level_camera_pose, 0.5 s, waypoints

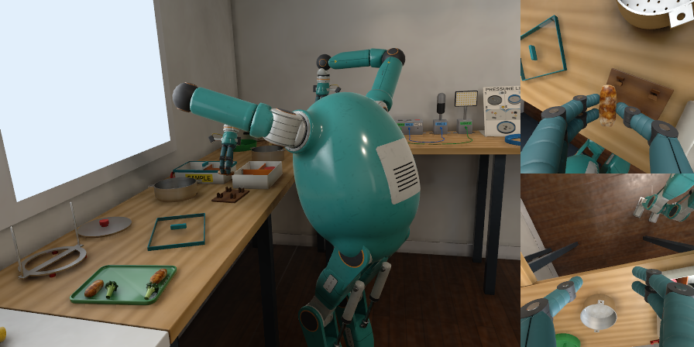R 269 263 1977, -7 100 4, -44 0 -90, 70, tips 0 -44 146, 12 43 147, -12 43 147. L -155 396 1561, -16 92 -36, 9 38 92, 20, tips 0 19 145, 12 -17 147, -12 -17 146. Base. Camera 507, -2 26 97, 100 7 0
R567566744493600504456500410070t500500500i500500500m500500500 L461599640484592464509538592020t500500500i500500500m500500500 B500500500

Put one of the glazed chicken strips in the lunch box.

L493601673480588457537547580005t500495499i500504499m500503499
